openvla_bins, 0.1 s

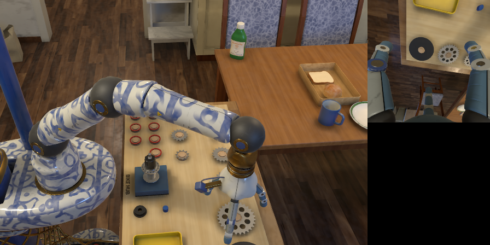R 120 213 908, -2 75 66, 24 -63 74, 142, tips 0 -82 147, 71 41 147, -71 41 147. Base. Camera 995, 1 -75 -66

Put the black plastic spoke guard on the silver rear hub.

129 129 128 128 128 128 255 128 130 128 126 127 128 130 127 128 128 128 128
